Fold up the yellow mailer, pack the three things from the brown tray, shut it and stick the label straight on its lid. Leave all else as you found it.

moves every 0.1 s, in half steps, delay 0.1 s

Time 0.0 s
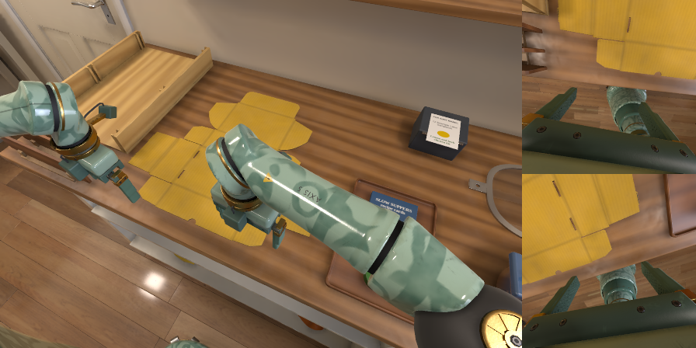C554 R489623306500600501585501448110e540565254 L416621330500600500585500447110e345581326

hold
B501501502
B505504508
L500500500 B511508516
R498500502 B516512524
B519515530
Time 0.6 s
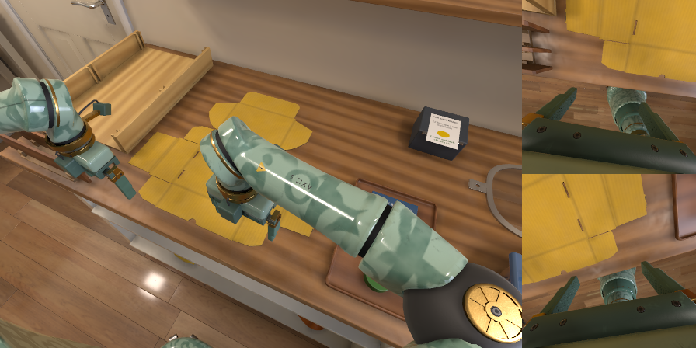C554 R485623313499600501587501451110e538565264 L411621334499600500587500451110e340581328

B522517534
L498498498 B523518536
B523519536
B522518535
B520515531
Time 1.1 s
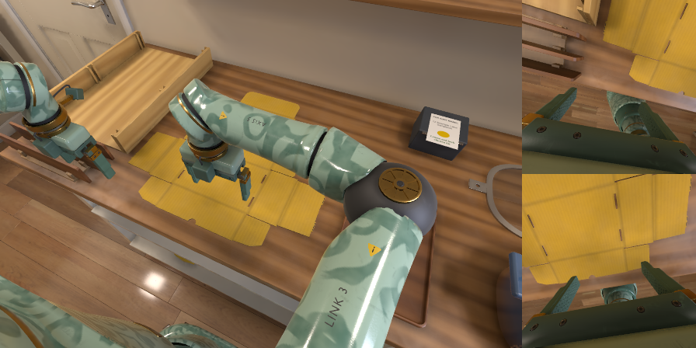C554 R469623334500600500593501463110e529565292 L393621346500600500593500462110e324581330

B516512525
B511509517
B506505509
hold
hold
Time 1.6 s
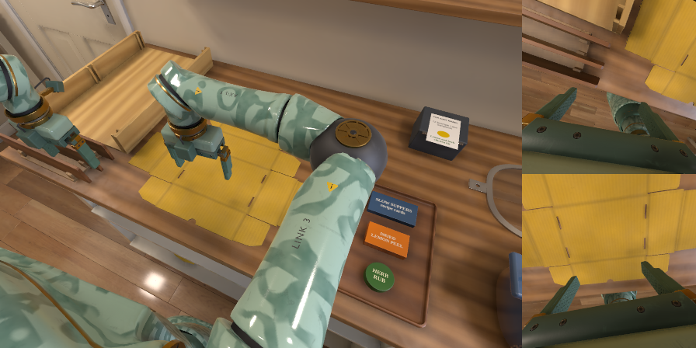C554 R462623343500600500595500468110e523565304 L385621350500600499595500467110e317581331

hold
hold
hold
L502498502500502500500
L507498509500506500500
